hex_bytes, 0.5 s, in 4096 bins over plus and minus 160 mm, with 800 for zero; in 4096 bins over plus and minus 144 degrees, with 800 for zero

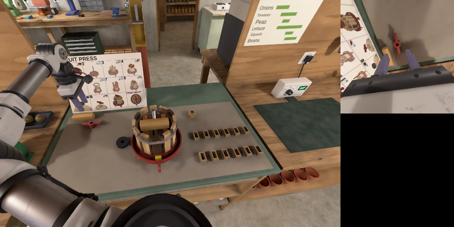R -387 425 467, 1 100 -1, 15 -1 -99, 45. Base. Camera 1469, 0 72 70, 100 0 0

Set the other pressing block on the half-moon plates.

424580B6F8028037FF974800800800
